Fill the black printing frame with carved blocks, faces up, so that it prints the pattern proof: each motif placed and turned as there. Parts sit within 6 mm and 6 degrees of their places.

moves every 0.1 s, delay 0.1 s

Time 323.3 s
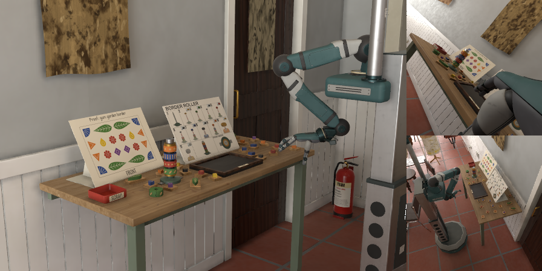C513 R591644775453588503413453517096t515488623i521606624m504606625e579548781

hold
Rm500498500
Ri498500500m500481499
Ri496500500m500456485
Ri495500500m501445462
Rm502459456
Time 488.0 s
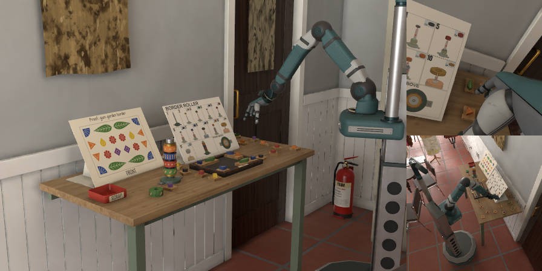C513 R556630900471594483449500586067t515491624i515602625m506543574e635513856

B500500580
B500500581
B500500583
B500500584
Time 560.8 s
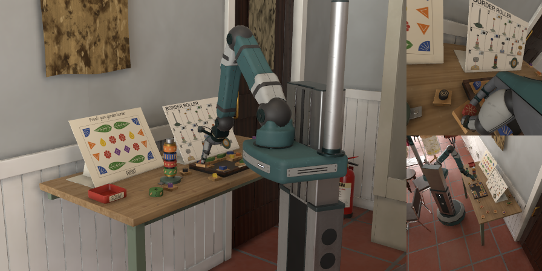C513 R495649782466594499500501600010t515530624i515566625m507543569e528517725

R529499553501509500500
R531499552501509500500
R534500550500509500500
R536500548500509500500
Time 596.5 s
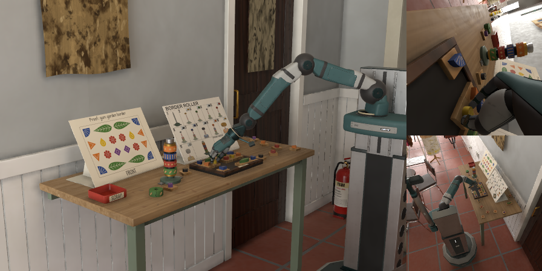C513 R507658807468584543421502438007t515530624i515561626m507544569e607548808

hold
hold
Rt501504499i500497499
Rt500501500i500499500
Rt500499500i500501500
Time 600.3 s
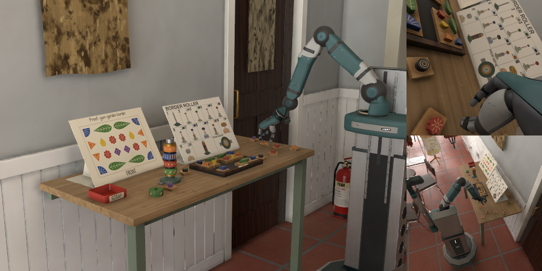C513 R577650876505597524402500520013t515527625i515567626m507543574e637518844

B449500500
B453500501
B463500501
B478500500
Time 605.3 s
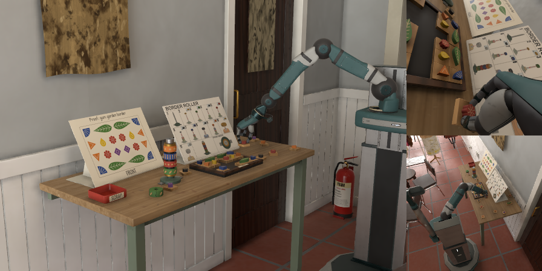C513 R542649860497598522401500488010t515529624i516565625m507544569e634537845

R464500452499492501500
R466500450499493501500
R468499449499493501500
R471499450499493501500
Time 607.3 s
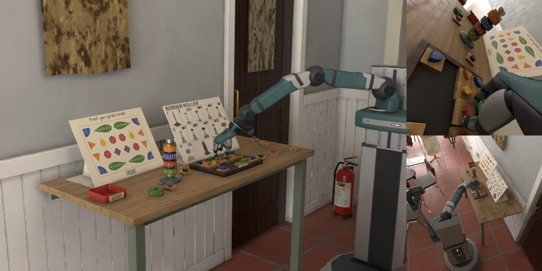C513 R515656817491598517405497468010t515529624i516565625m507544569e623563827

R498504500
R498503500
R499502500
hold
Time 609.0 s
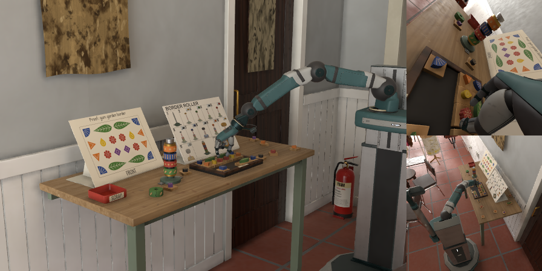C513 R521651812490598517406497465016t515525625i516568625m506543572e627550824

R552498470500494499500
R555500471500493499500
R557500473501493499500
R557500475501493498500
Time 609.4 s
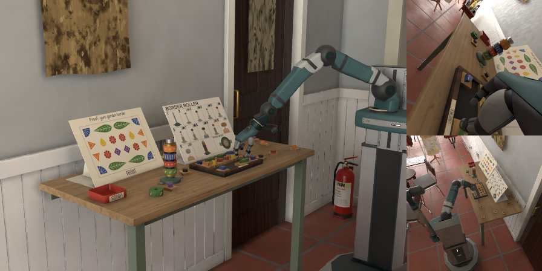C513 R544650799488598517410497456016t515525625i516569625m506543574e636534818

R558501477500493498500
R559501479500493499500
R560501482500493499500
R560501485500493499500
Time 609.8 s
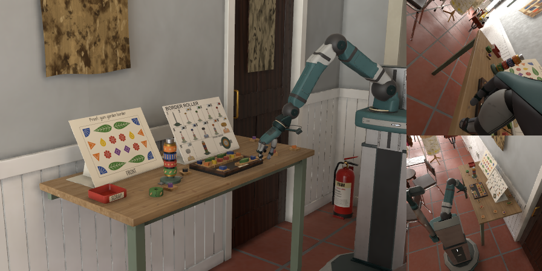C513 R566650791487598516415498448016t515525625i516569625m506543574e643526815

R560501487500493499500
R562501490501493498500
R560501493501493498500
R556501496500493499500
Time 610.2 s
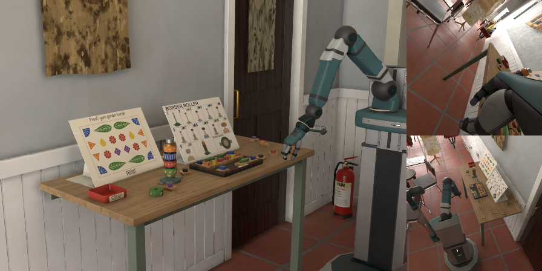C513 R596650785486598515422499438016t515525625i516569625m506543574e655516811

R546501498500495499500
R533501498500496499500
R520500499
R508500499500499499500
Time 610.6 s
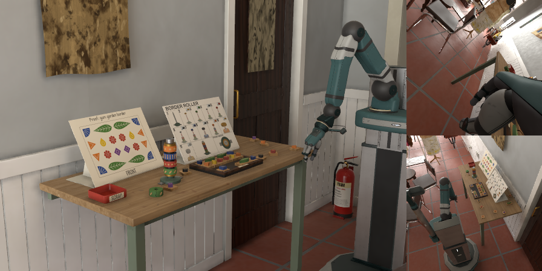C513 R613650784485598514427499432017t515525625i516569625m506543574e659513809

hold
hold
hold
B498500500
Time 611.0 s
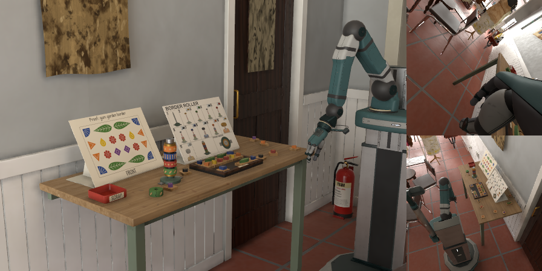C513 R614650784486598514427499432017t515525625i516569625m506543574e660512809

B490500500
B480500500
B470500500
B461500500
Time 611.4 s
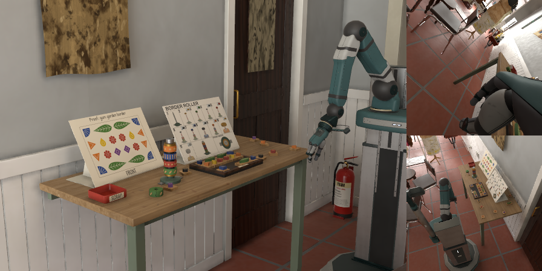C513 R617650787486598515427500432016t515525625i516569625m506543574e662512812

B452500500
B445500501
B440500501
B436500500
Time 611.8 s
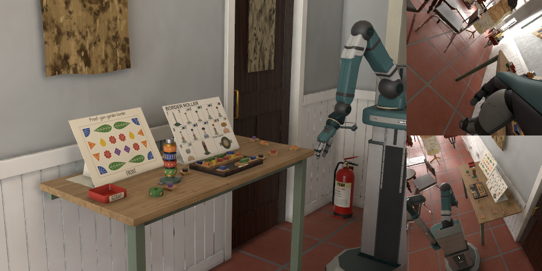C513 R631650802486598515427500432016t515525625i516569625m506543574e676512827

B434500500
B433500500
B434500500
B437500500
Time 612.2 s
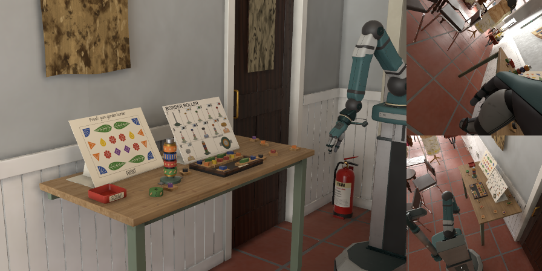C513 R650650824486598514427500432017t515525625i516569625m506543574e695512849

B442500500
B447500500
B455500500
B463500500
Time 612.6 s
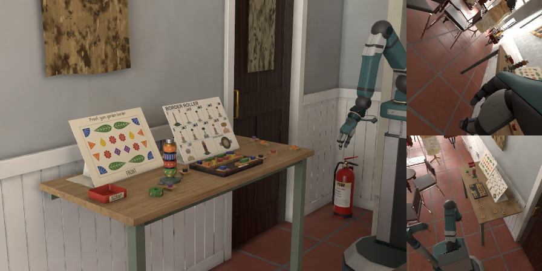C513 R669650845486598514427499432017t515525625i516569625m506543574e715512872

B473500500
B483500500
hold
B499500497
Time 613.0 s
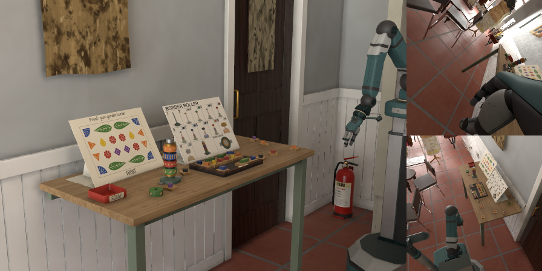C513 R676650853486598514427499432017t515525625i516569625m506543574e721513878

B501500491
B500500483
B500500476
R500500501 B500500470
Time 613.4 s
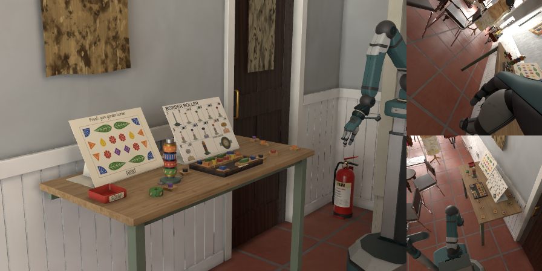C513 R674650856486598515424500434017t515525625i516569625m506543574e719512880

B500500463
B500500457
R500500501 B500500452
R500500501500500500500 B500500447
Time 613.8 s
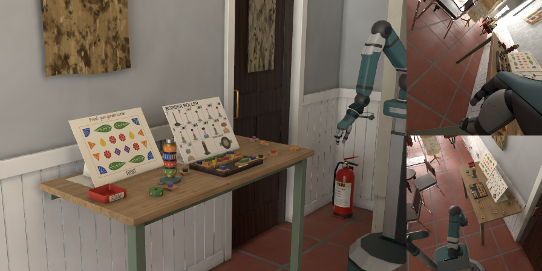C513 R668650867488598516418500442017t515525625i516569625m506543574e716512886

B500500441
B500500436
B500500433
B500500429
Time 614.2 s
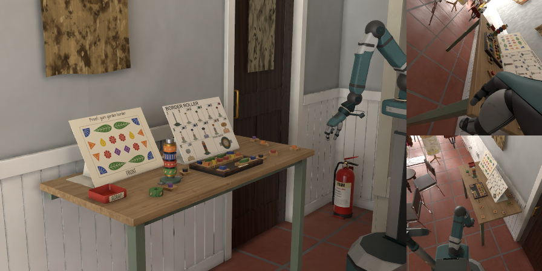C513 R661650891492598518408500460016t515525625i516569625m506543574e711512901

B500500425
R499500501 B500500422
B500500420
B500500418
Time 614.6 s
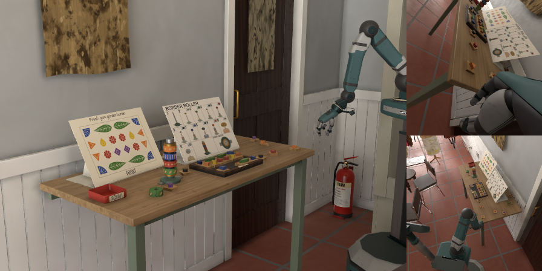C513 R659650915495598520402500479016t515525625i516569625m506543574e710513913

B500500417
B500500417
B500500416
B500500416
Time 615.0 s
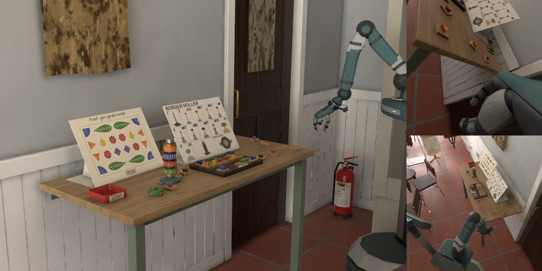C513 R663650948501598520400500508016t515525625i516569625m506543574e713513934

B500500418
B500500420
B500500422
B500500424
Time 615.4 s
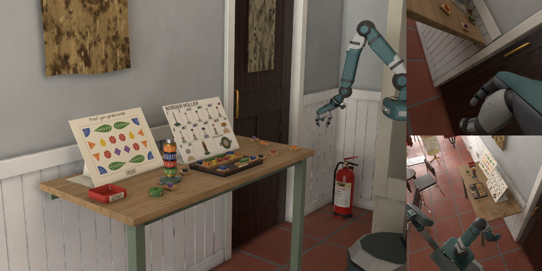C513 R675650976506598519405500532016t515525625i516569625m506543574e720513950

B500500427
B500500431
B500500435
B500500440
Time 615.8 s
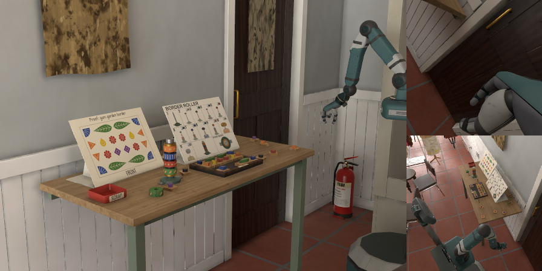C513 R691650997510598517415500552016t515525625i516569625m506543574e729513961

R500500499 B500500445
B500500451
B500500456
B500500462
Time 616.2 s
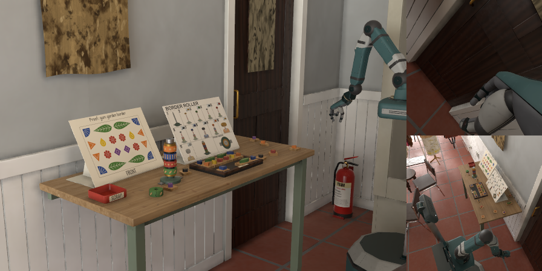C513 R706650999513598516424500565017t515525625i516569625m506543574e736513968

B500500469
B500500475
B500500481
R500500500 B500500488
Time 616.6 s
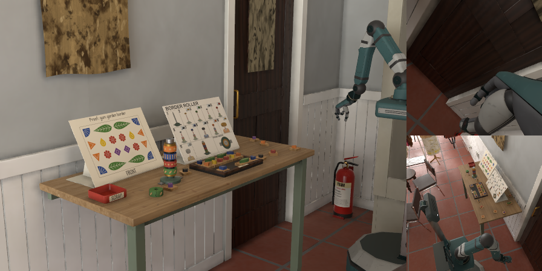C513 R715650999514598514431500572017t515525625i516569625m506543574e741513971

R499500500
hold
hold
hold
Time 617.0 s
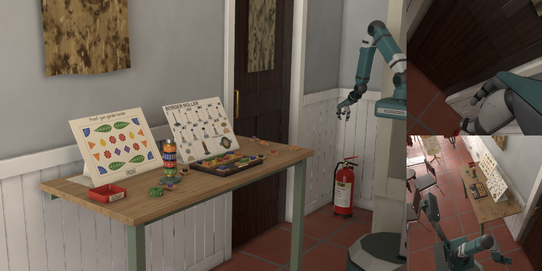C513 R716650999514598514432500573016t515525625i516569625m506543574e741513972

R501500492500499500500
R499500483500497500500
R486500475500493500500
R470500469500488500500
